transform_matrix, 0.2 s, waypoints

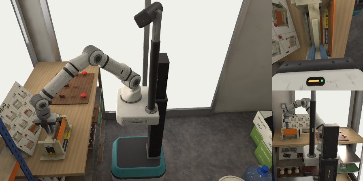R 539 396 152, 0 0 -100, -100 -2 0, 16. Base. Camera 84 1231 1099, -4 -78 -62, -100 4 1
matrix: 0.018 -1.000 0.004 0.539 -1.000 -0.018 -0.001 0.396 0.001 -0.004 -1.000 0.152; gripper: 0.016
base: 0.000 0.000 0.000

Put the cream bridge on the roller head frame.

matrix: 0.020 -1.000 0.006 0.538 -1.000 -0.020 -0.007 0.395 0.008 -0.006 -1.000 0.152; gripper: 0.027
